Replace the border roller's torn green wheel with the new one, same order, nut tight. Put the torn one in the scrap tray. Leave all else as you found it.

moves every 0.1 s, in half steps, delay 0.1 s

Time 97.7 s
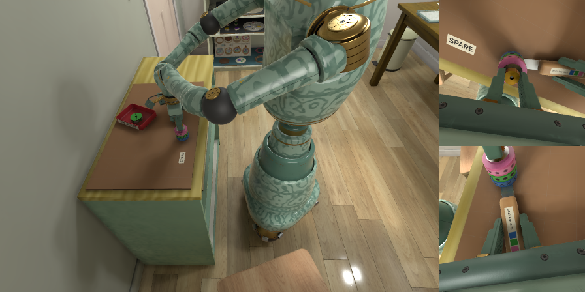C547 R444675450522571433405500469027e484606528 L451663427500600500489500599023e496595371

R501498502 L502498500502604500500
L502498500500604500500
L500498498500600500500
L500498498500574500500
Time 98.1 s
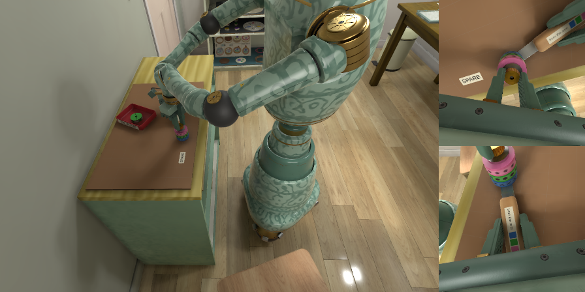C547 R444675450522571433405500469027e484606528 L451663427500600500562500579023e497597371

L500498498500546500511
L500498498500520500500
hold
hold
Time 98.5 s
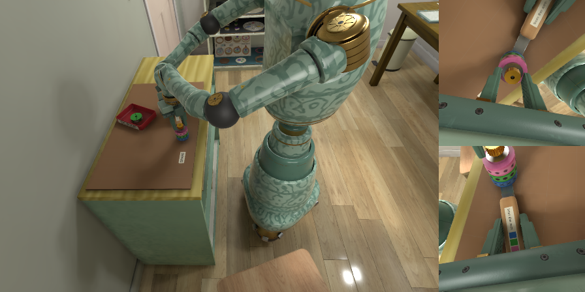C547 R444675450522571433405500469027e484606528 L451663427500600500587500550034e497598371

L502498500500492500500
L502500500500454500500
L502500500500412500500e495488497
L500498500500390500500
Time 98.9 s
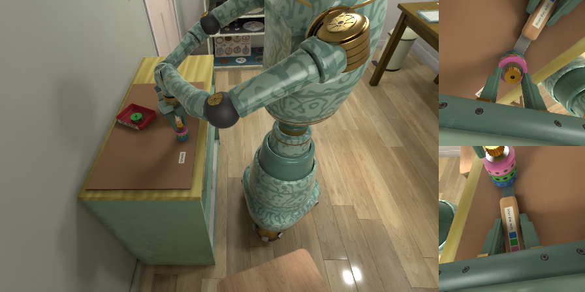C547 R444675450522571433405500469027e484606528 L451663427500600500580500561034e497598371

L500498500500388500500
L502500500500388500500
L502500500500386500500
L502498500500388500500
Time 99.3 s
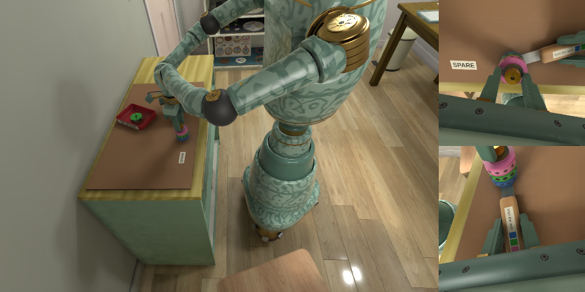C547 R444675450522571433405500469027e484606528 L451663427500600500511500599034e496595371

L502498500500386500500
L502500500500386500500
L500500498500388500500e494484500
L500500498500386500500
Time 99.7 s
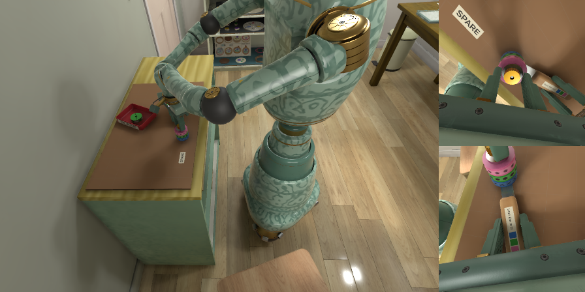C547 R444675450522571433405500469027e484606528 L451663427500600500434500575034e495594371

L500498500500388500500
L502498500500386500500
L502498500500386498500
L502498500500386500500
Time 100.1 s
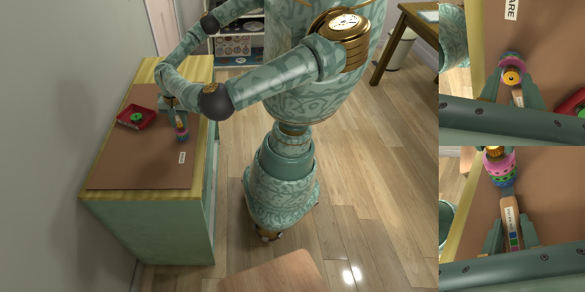C547 R444675450522571433405500469027e484606528 L451663427500600500400500502034e494591371

L500498500500388500500
L502500500500386500500
L502500500500386500500
L502498500500388500500e492480506
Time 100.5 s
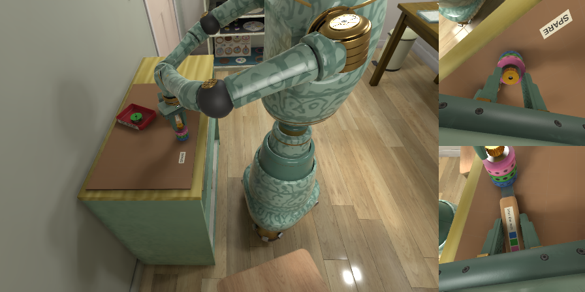C547 R444675450522571433405500469027e484606528 L451663427500600500431500427034e493588371

L500498500500388500500
L500498500500388500500
L502500500500388500500
L502500500500386500500
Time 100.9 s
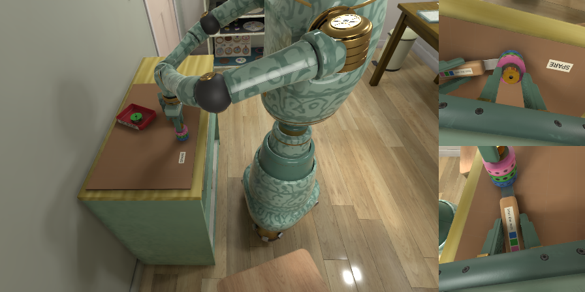C547 R444675450522571433405500469027e484606528 L451663427500600500506500400034e492585372

L502498500500388500500
L502498499500388500500
L500498500500394500500
L500500500500432500500
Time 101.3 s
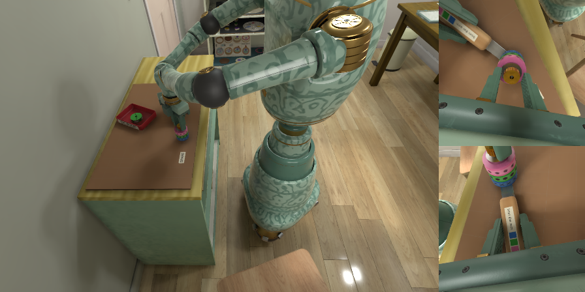C547 R444675450522571433405500469027e484606528 L451663427500600500578500437034e491582373

L502500500
L502498500500496500500
L502498500500500500466
hold
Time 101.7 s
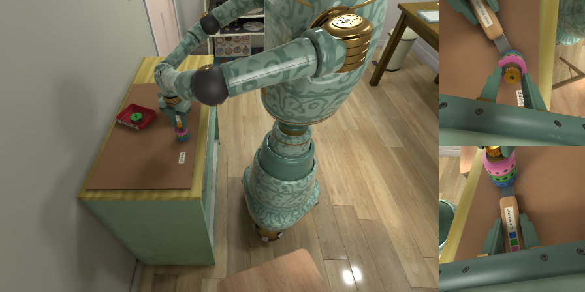C547 R444675450522571433405500469027e484606528 L451664427500600500593500463034e491581373

hold
hold
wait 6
L502500500502546500500e500502498
L502500500502592500500
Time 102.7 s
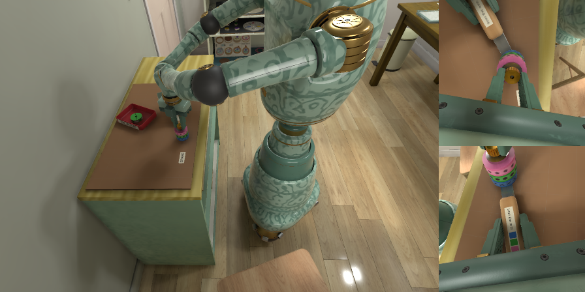C547 R444675450522571433405500469027e484606528 L451664427500600500593500463024e491581373

L502500500500610500500
L502500500500612500500
L502500500502612500500
L502500500502612500500
